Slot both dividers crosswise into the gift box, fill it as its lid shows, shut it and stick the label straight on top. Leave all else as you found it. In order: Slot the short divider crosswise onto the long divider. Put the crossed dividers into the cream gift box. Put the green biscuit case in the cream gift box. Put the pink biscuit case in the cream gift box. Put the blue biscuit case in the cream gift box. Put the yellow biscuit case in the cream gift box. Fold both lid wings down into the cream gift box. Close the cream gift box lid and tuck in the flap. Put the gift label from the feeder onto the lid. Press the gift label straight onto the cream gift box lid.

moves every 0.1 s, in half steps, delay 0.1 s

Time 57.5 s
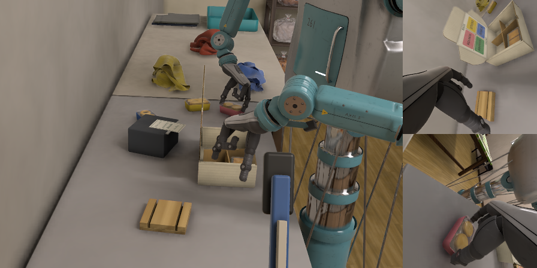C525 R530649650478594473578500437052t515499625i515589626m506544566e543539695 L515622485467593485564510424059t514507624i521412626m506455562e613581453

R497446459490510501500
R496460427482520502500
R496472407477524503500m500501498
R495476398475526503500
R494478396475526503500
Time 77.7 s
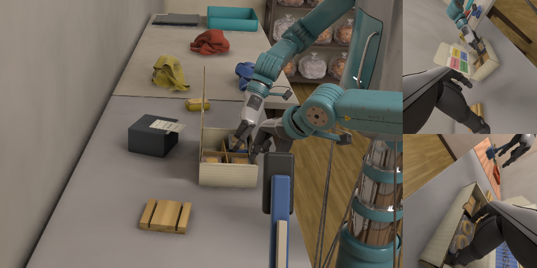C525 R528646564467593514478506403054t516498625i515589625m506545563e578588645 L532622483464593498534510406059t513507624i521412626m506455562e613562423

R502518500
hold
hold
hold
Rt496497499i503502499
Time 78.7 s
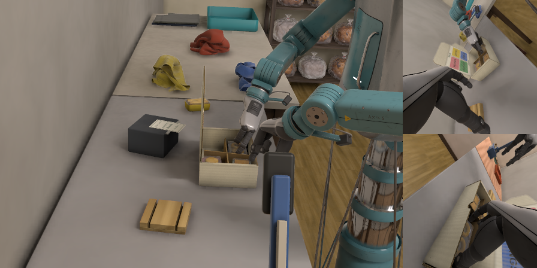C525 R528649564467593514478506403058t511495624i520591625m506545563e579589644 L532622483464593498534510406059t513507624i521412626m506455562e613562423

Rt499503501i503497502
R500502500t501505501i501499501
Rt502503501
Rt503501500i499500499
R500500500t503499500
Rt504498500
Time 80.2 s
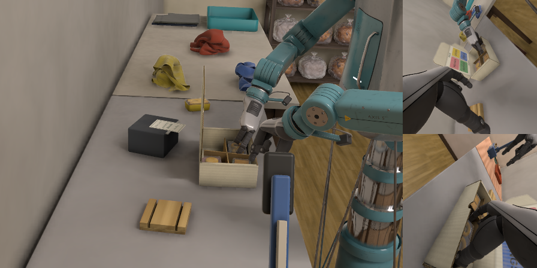C525 R528650564467593514478506403057t513496624i521591625m506545563e579589644 L532622483464593498534510406059t513507624i521412626m506455562e613562423

hold
R500490500506500499500
R500476498510500499500
R500464498510500499500
R500458498
R499450496504500501500
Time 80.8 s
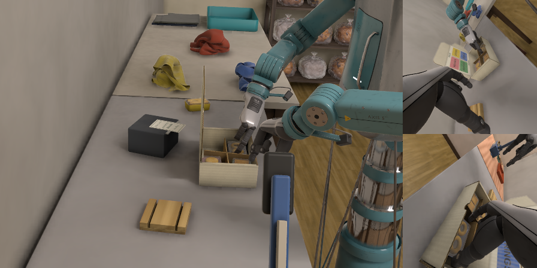C525 R528645564467593519478512403057t513496624i521591625m506545563e577588643 L532622483464593498534510406059t513507624i521412626m506455562e613562423

R501450496
R501466496
hold
hold
hold
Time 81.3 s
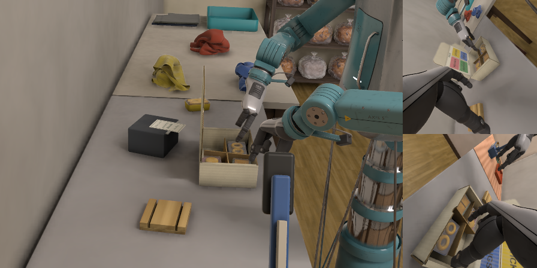C525 R528636563467592520478513403057t513496624i521591625m506545563e574586644 L532622483464593498534510406059t513507624i521412626m506455562e613562423

R496492546498510500500t502499500i494509500m500499511
R492484592498520502500t502494499i494510500
R491482614498524502500i496509499
R489482614498524502500i499505499
R489482612498526502500e542454576
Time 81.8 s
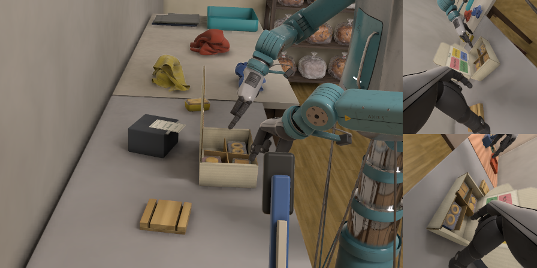C525 R527633582469592523465511407066t515491624i515601625m506544574e580582655 L532622483464593498534510406059t513507624i521412626m506455562e613562423

R489482612497526504500
R485486611498524502500
R481488610498524502500
R473490607498526502500
R468496607498528502500
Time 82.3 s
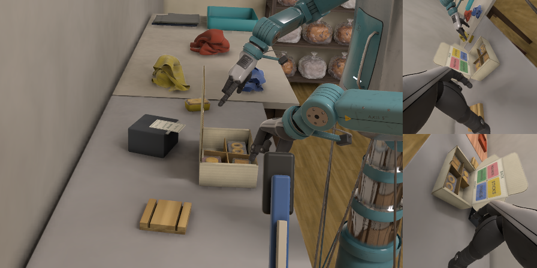C525 R522628614474592528442508419068t515490624i515603625m506544574e593567675 L532622483464593498534511406059t513507624i521412626m506455562e613562423

R460500604497528504500
R454504603497528504500
R450506602497528504500
R446508600497530504500
R445518594496534503500
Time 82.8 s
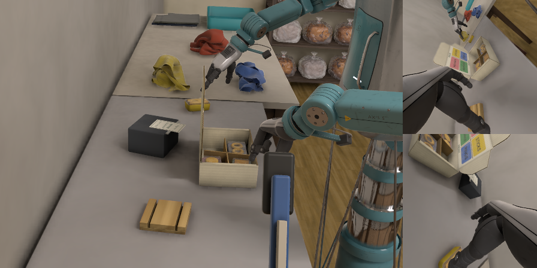C525 R512629639478593531425504434068t515490624i515603625m506544574e596562679 L532622483464593498534510406059t513507624i521412626m506455562e613562423

R446532584496538503500
R448548570496544503500
R454556556494548501500
R471540532496532501500
R488516511
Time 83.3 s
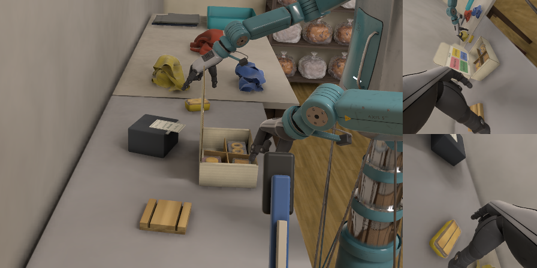C525 R498640659489594532405500468068t515490623i515603625m506544574e591570673 L532622483465593498534510406059t513507624i521412626m506455562e613562423

R500502500502502500500
hold
R500500498500500500500
R498504498
R502524498
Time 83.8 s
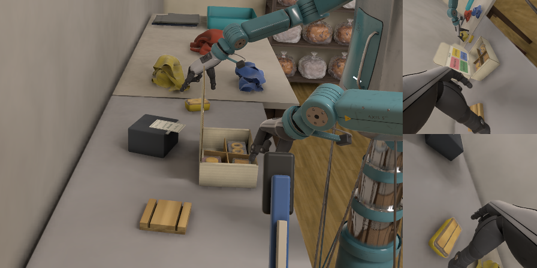C525 R498640659489594533405500469068t515490623i515603625m506544574e591571672 L532622483464593498534510406059t513507624i521412626m506455562e613562423

R504546499
R502554498
R502548500
R502528500
R500510500
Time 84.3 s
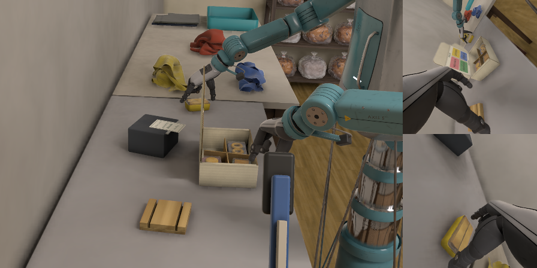C525 R499651659489594533405500469068t515490623i515603625m506544574e590576669 L532622483464593498534510406059t513507624i521412626m506455562e613562423

hold
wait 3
Rt500508501i500495501
hold
Rt500507501i500495501
Rt500505500i500500499
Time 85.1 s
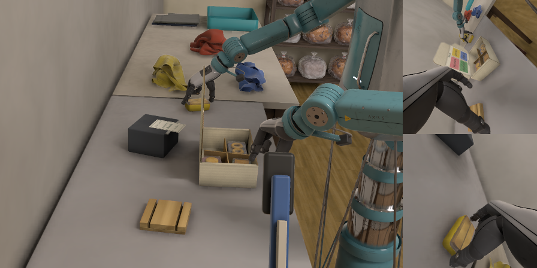C525 R499652659489594533405500468058t515497625i516596627m506544574e590576668 L532622483464593498534510406059t513507624i521412626m506455562e613562423

Rt500504500i500506499
Rt500499500
Rt500504501i500501500m500500499
Rt500511501i500492501m500500497
Rt501516501i500487502
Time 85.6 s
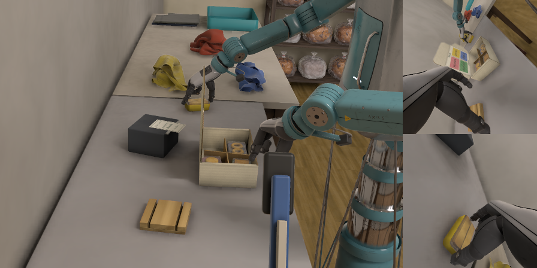C525 R499652659489594533405500468053t515501625i516596627m506544573e590576668 L532622483464593498534510406059t513507624i521412626m506455562e613562423

Rm500500497
Ri500489501m500500497
Rm500500497
Rt500511500m500500497
Rt500512500i500489501m500500497
hold
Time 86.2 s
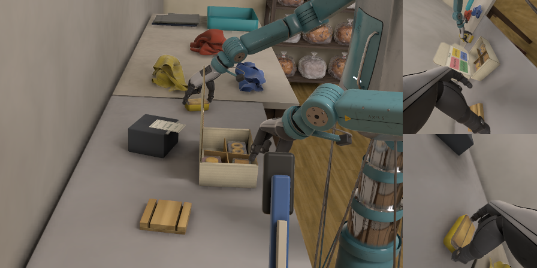C525 R499652659489594533405500468050t515504625i515594627m506544568e590576668 L532622483464593498534510406059t513507624i521412626m506455562e613562423

R500484498m500500497
R503454494e505476521
R509442477502490498500e504464529
R523456451505470491500t500512500i501488501m500501498e501466524
R529472431506454485500
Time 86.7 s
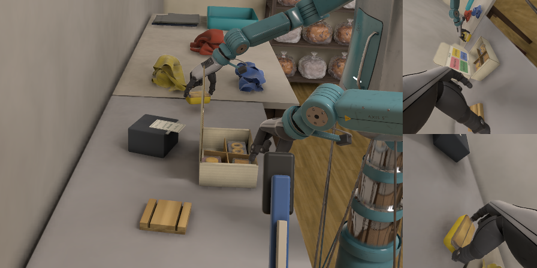C525 R500643655489594533407502463050t515504625i515594627m506544564e591572671 L532622483464593498534510406059t513507624i521412626m506455562e613562423

R533478422508448485500
R534480414508448485500
R534482412508450485500
R531480407504456488500
R529480405497468494500
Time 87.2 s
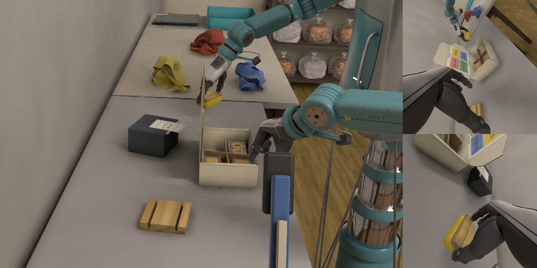C525 R509637634485593534434517427050t515504625i516594626m506545563e588567673 L532622483464593498534510406059t513507624i521412626m506455562e613562423

R527478403492476499500
R525476401492478501500
R524476398492478501500
R522478398492480501500
R516484397492478501500
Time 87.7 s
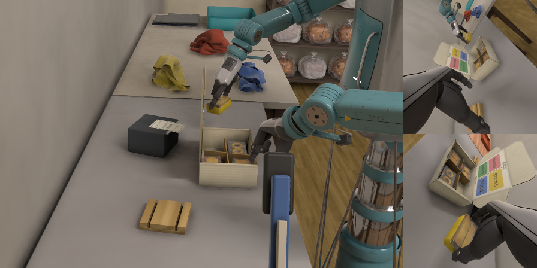C525 R516631604479595524454512412050t515504625i516594626m506545563e583571668 L532622483464593498534510406059t513507624i521412626m506455562e613562423

R508490396492472503500
R498496395496466503500
R490502396499460504500
R484508397501454506500e442506434
R480512396501452506500
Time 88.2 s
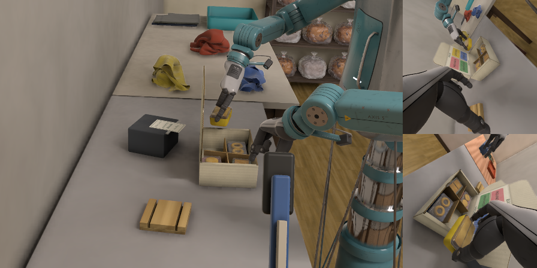C525 R515630579471595514480508402050t515504625i516594626m506545563e574576656 L532622483464593497534510406059t513507624i521412626m506455562e613562423

R480510421499464506500
R491504460500482502500
R499500492
hold
hold
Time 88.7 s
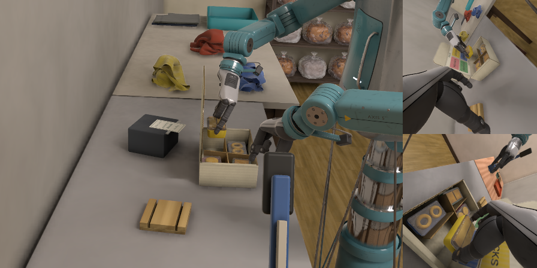C525 R512632565466594507501508400050t515504625i516594626m506545563e565576645 L532622483464593498534510406059t513507624i521412626m506455562e613562423

hold
R494522499502502502500
R488542498506502503500
R492546499506502501500
R498536498
R505524493
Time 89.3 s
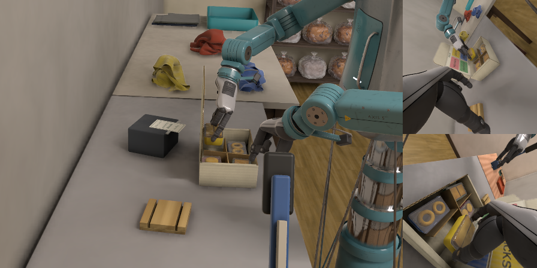C525 R510638565465593511500511401050t515504625i516594626m506545563e565578642 L532622483464593498534510406059t513507624i521412626m506455562e613562423

R506510487
R506504483
R506504483
R506502489
hold
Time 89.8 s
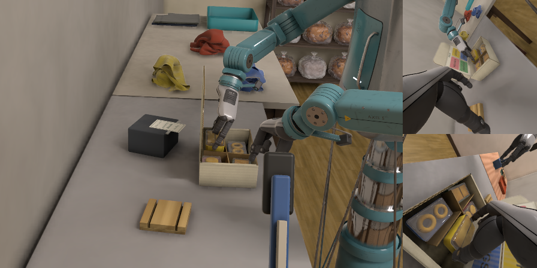C525 R512642561465593511500511401050t515504625i516594626m506545563e565580638 L532622483464593498534510406059t513507624i521412626m506455562e613562423

hold
hold
R492504517
R486510530
R489520525
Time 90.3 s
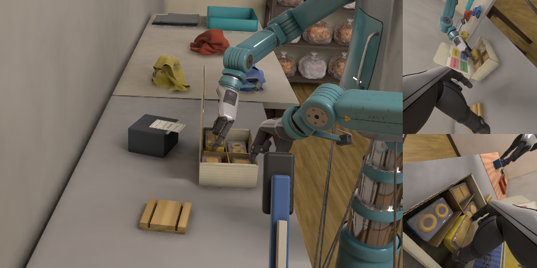C525 R511643564465593511500511401050t515504625i516594626m506545563e565580640 L532622483464593498534510406059t513507624i521412626m506455562e613562423

R497528510
R502532500
R500528500
R500518500
R500506500
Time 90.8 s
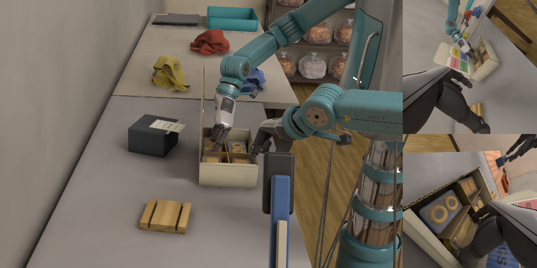C525 R510650566465593511500511401050t515504625i516594626m506545563e566582638 L532622483464593498534510406059t513507624i521412626m506455562e613562423

hold
hold
Rt499496498i504503499
Rt499497498
Rt498499499i504503499
Rt498500500i504503499
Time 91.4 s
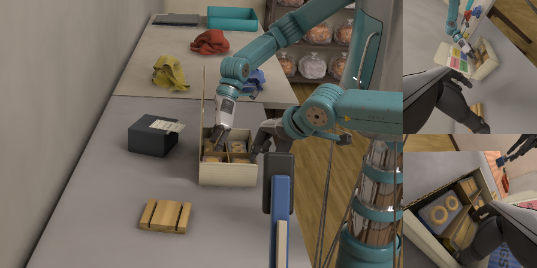C525 R510650565465593511500511401053t515502624i519596626m506545563e566582638 L532622483464593498534510406059t513507624i521412626m506455562e613562423

R500500500t497501500i504503499
Rt499498500i504503499
Rt501499500i503500499
Ri500498500
Ri497494501
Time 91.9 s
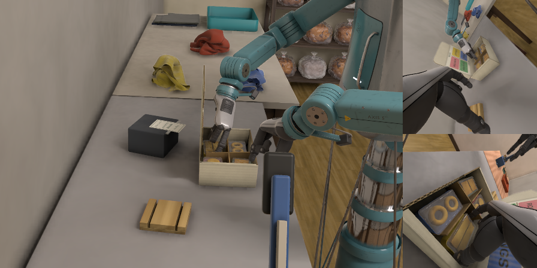C525 R510650566465593511500511401054t513502624i524597625m506545563e566582638 L532622483464593498534510406059t513507624i521412626m506455562e613562423

Ri496495501
Ri497497501
Ri499500500
Rt501499500i500502500
hold
Ri500501500
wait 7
R500490500506500499500
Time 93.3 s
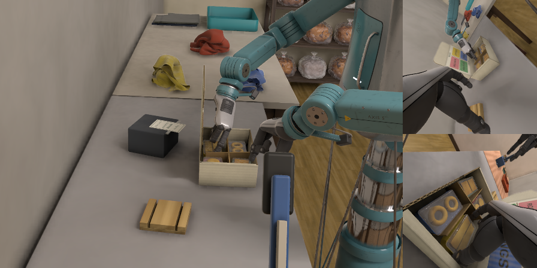C525 R510650565465593511500511401054t514501624i520595626m506545563e566582638 L532622483464593498534510406059t513507624i521412626m506455562e613562423

R500478498510500499500
R500464498510500501500t499499501
R500458498506500501500
R500450498i501501500
R499448496t500501500
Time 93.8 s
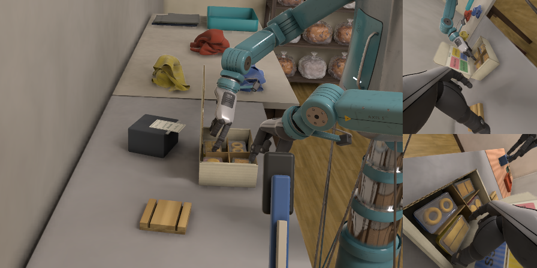C525 R510643565465592517500517402055t514500625i520595626m506545563e564580639 L532622483464593498534510406059t513507624i521412626m506455562e613562423

R499466496
R500488498
hold
R500500500502500500500
hold
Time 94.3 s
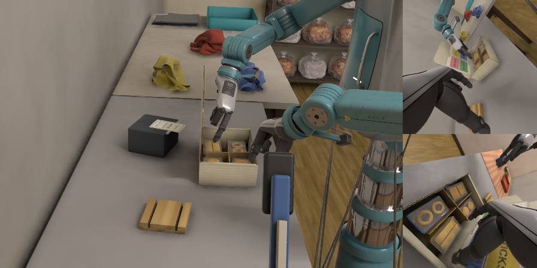C525 R510636565465592517500518402054t514501625i521596626m506545563e563577640 L532622483464593498534510406059t513507624i521412626m506455562e613562423

hold
R523512493491500495500
R544524486479500489500
R554530485476500487500
R551530485477500489500
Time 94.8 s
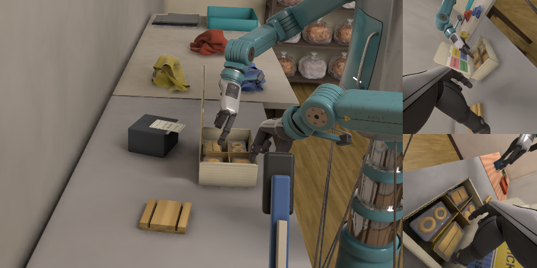C525 R515639563469594511500512401055t514501625i521596626m506545563e565579641 L532622483464593498534510406059t513507624i521412626m506455562e613562423

R534534488485500492500
R515534494
R500522500498500500500
R489508507
R485508510t503502500
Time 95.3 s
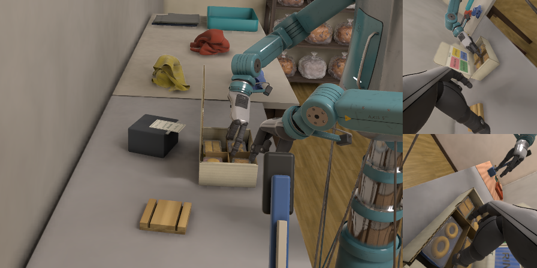C525 R522646560474596500500500400056t512499624i521596626m506545563e570584642 L532622483464593498534510406059t513507624i521412626m506455562e613562423

R485504510t504504500
R492486501t505506500
R488468496t501502500
R463476491t499499500
R433496489t498497500
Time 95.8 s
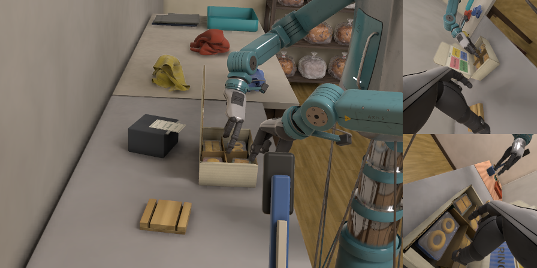C525 R519643561474596500500500400052t516504624i521596626m506545563e569582643 L532622483464593498534510406059t513507624i521412626m506455562e613562423

R437518489
R460528495
R483520506
R494508513
R500502516e500492512
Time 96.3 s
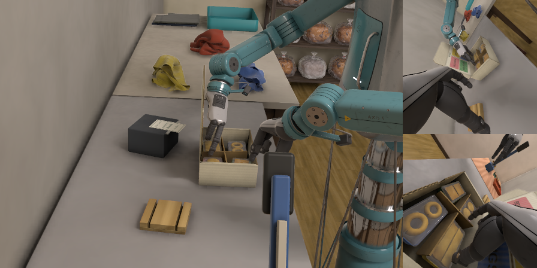C525 R507646560474597500500500400054t514501624i521596626m506545563e564581634 L532622483464593498534510406059t513507624i521412626m506455562e613562423

R500500516
hold
hold
R500500500
hold
R502498500500500498500
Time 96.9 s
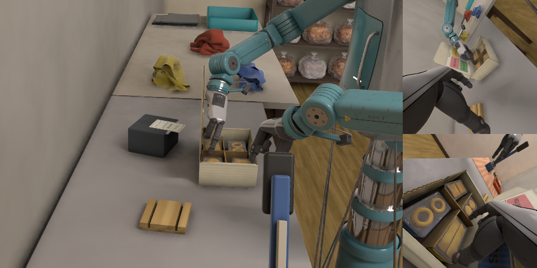C525 R507646563474597500500500400054t514501624i521596626m506545563e564580636 L532622483464593498534510406059t513507624i521412626m506455562e613562423

R509482495501500494500
R522468487504500488500
R548472476507502475500
R571488469509502461500
R579494464510502455500
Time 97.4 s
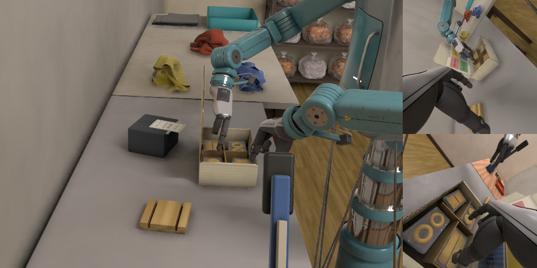C525 R515642559487599504500504400054t514501624i521596626m506545563e563578636 L532622483464593498534510406059t513507624i521412626m506455562e613562423

R577498468512502457500
R566510473508502469500
R551522481504502482500
R529524492501500492500
R512520498
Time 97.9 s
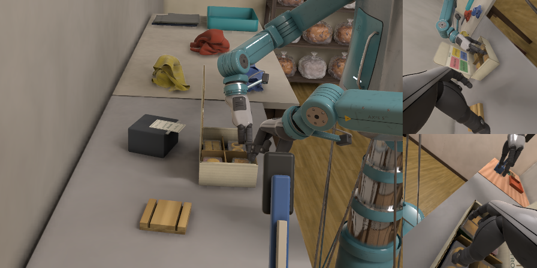C525 R533644553515598511500511401054t514501624i521596626m506545563e562581629 L532622483464593498534510406059t513507624i521412626m506455562e613562423

R504516499
R500514500
R496508501
R493506505i499500500
R489504505i499500500
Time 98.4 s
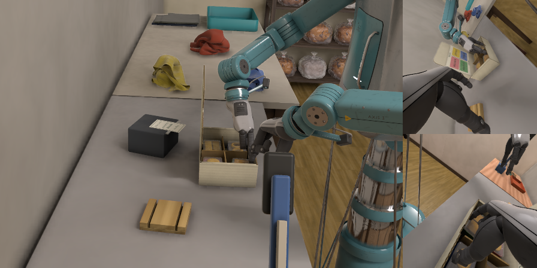C525 R533647552516598510501510400055t514501624i522596625m506545563e563582628 L532622483464593498534510406059t513507624i521412626m506455562e613562423

R487496506
R489460505
R492426503
R496440501
hold
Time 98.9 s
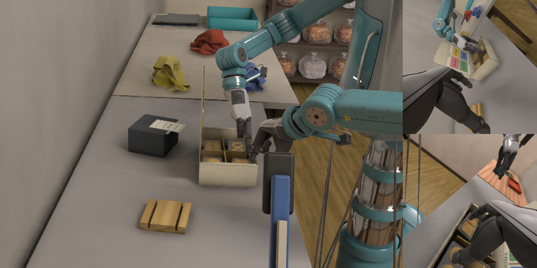C525 R531637553515598510500510401055t514501624i521596625m506545563e561579630 L532622483464593498534510406059t513507624i521412626m506455562e613562423

R500498500
hold
hold
hold
R513528482501500496500e500508484
R523554467501502492500e505518464
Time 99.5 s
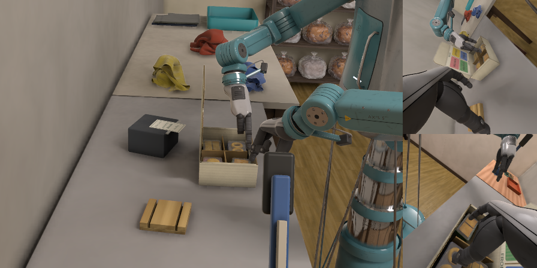C525 R531637553516598510500510401055t514501624i521596625m506545563e560578631 L532622483464593498534510406059t513507624i521412626m506455562e613562423

R522550473
R513530490
R508520501
R502516502
R500510500
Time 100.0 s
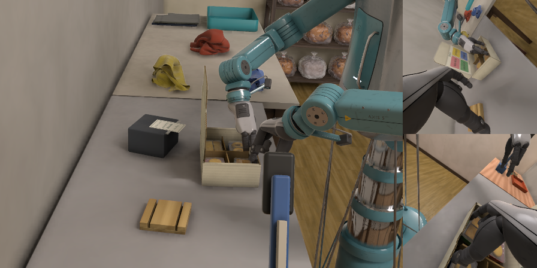C525 R535647549519598511500511401055t514501624i520596625m506545563e562582625 L532622483464593498534510406059t513507624i521412626m506455562e613562423

hold
hold
hold
R494500501
R490500503
R487500504
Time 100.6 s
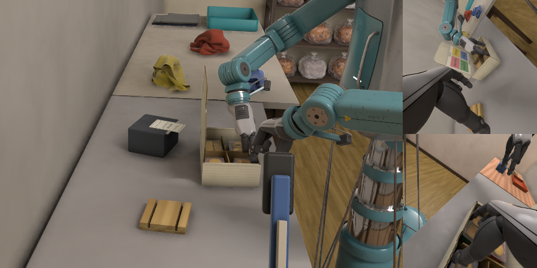C525 R534647549519598511500511401054t514501624i521596625m506545563e562582625 L532622483464593498534510406059t513507624i521412626m506455562e613562423

R489500505
R490500503
R490494503
R490458503
R494424503
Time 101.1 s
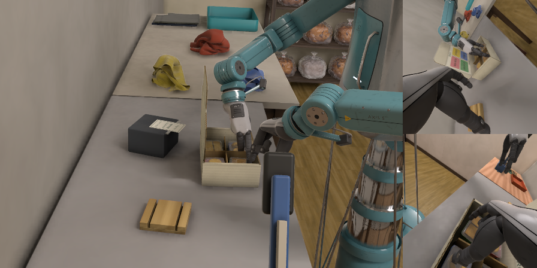C525 R532644550519598511500511401055t514501624i521596625m506545563e560580625 L532622483464593498534510406059t513507624i521412626m506455562e613562423

R498440502
R500476502
hold
hold
R494480542494492503500t501503500i494495500m500499511 L475488533494516499500t502498500i494504500m500502512
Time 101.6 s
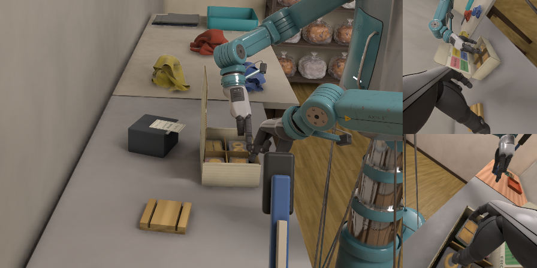C525 R531636550519598511500511401055t514501624i521596625m506545563e559577627 L532622483464593498534510406059t513507624i521412626m506455562e613562423

R489458583487486506500t501509500i494490500 L451474566490532501500t502492500i494509500
R482448607485484508500t501513500i495487500 L439466581492544503500t501488500i495513500
R484448605485484508500t501512500i499488500e521470588 L445470575494548503500t500489500i498512500
R486446601487482510500t500511500i500488500m500500501 L451474566497550506500t500489500i500505500
R484448601487482510500t500510500i500488500 L456474559499552508500t500489500i500505500
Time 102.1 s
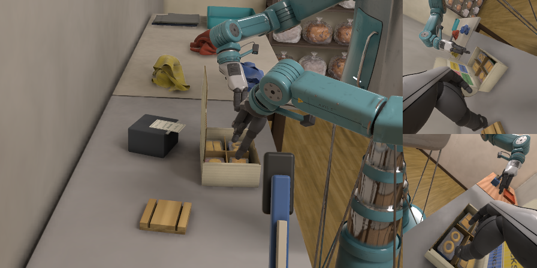C525 R527623575510600500514499401032t515515624i515580626m506544574e564571650 L519615501463593505496504400038t515494625i515426626m506457574e591576436

R480452600487484508500t500501500i500497500 L458476555501552510500t500489500
R475458598487482508500t501506499i501493499m500500498 L461478551502550512500t500490500
R460468587486476516500t500501500i500497500m500500501 L463482548502550512500t500499500
R445480575484468526500t500503500m500500501 L464482544502550514500t500498500i500506499m500500499
R434492556484464532500t500501500i500498500m500500501 L464482542504550515500t500499500i500501500m500499500
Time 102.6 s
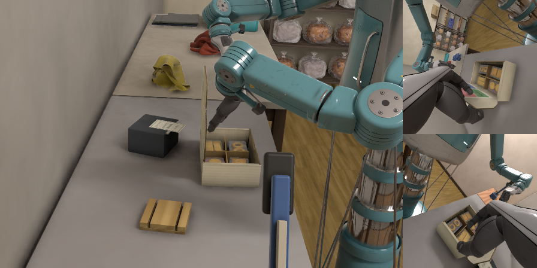C525 R520614597499599489531490406022t515521624i515572625m506543574e569566660 L509610514460589523455503411026t515484625i515429626m506457574e576577447

R431496531483462536500t500508499i501491498m500500498 L469484538502546514500t500495500i500499500
R443490488485464538500t500501500i500498500m499500500 L480490526501528510500t500498500i500498500m500500501
R459482448486466543500i500502500m500500501 L493496509501510504500t500494499i500504499m500500499
R471476417486468543500i499505501m500500501e480502471 Lt500497500i499500500m500501500
R480474409486470541500 Li500499500
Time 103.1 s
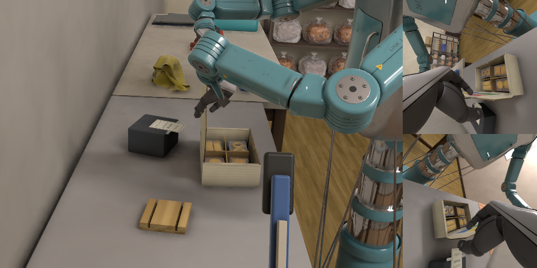C525 R503609592470590468565495425019t515523624i516570625m506543574e563566652 L504607521461585536433500426019t515478624i515431625m506457573e565574457

R488484440493482525500 Lm500500501
R495494477497494510500
hold
hold
R502522500 L500522500
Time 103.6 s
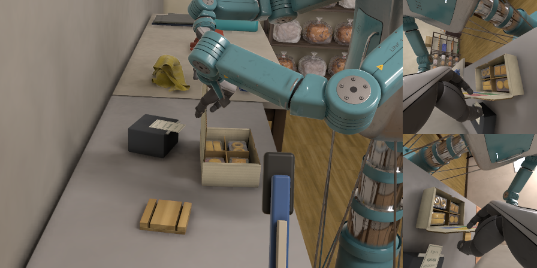C525 R501607584463585462572500430020t515522624i515571625m506543574e561566649 L504607521461585536433500426020t515478625i516429625m506457574e565575457

R502542500 L502544500
R502552500 L502552500
R500544500500502500500 L500544500498498500500
R503528496500516500500 L501528504498484500500
R503510494500532500500 L503510506500466500500
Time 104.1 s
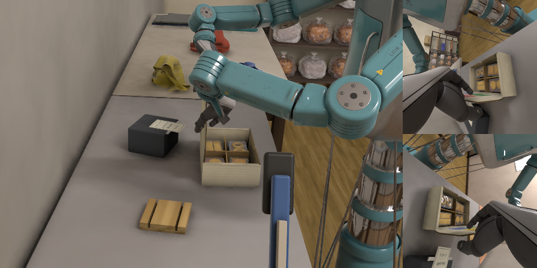C525 R502617584462585463569500427020t515522624i515571625m506543574e563571648 L504617521460585533436500423020t515478625i516429625m506457574e568579458

R507500495500542500500 L507500507500458502500
R511498495500544500500 L509498505500458502500
R510500497500542500500e530500534 L509500505502458500500
R508502497500542500500 L509500505502458500500
R509502495500542500500 L509500505500458500500
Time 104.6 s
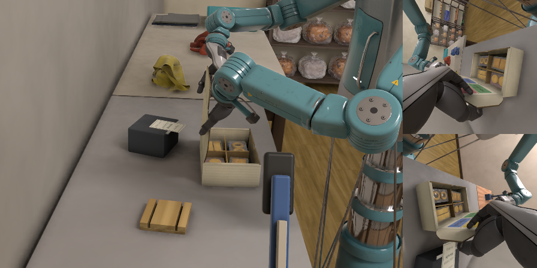C525 R503618583451585481536500407020t515522624i515571625m506543574e571572657 L506617522449585516470500405021t515478625i516429625m506457574e577583452

R509502493500542500500 L509500507500458500500
R509500491500542500500 L507500509500458500500i499500500
R509500491500542500500 L507500509502458500500t502498499
R508500489500542500500 L507500511502458500500
R506500489498544500500t502502501 L507500511500456500500
